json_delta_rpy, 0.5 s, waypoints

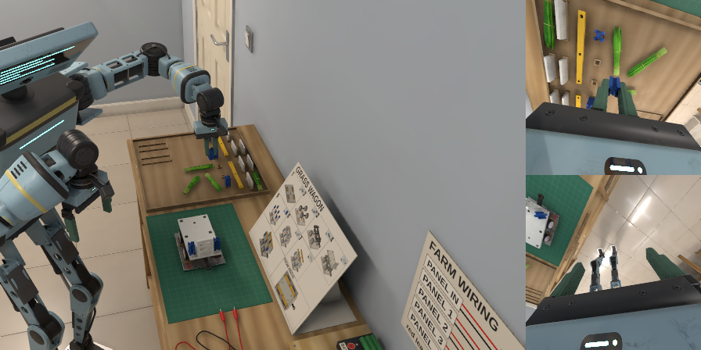R 458 -195 331, 0 0 -100, 0 -100 0, 110. L 409 474 124, 0 0 -100, -74 -68 0, 17. Base. Camera 1216 -944 1220, -32 74 -59, 91 42 5

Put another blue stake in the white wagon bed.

{"right": {"position": {"x": 0.1, "y": -0.4, "z": -0.7}, "rotation": {"roll": 0.0, "pitch": 0.1, "yaw": 0.0}}, "left": {"position": {"x": 91.8, "y": -163.5, "z": 9.6}, "rotation": {"roll": 0.0, "pitch": 0.1, "yaw": 0.4}, "grip": 0.00}}
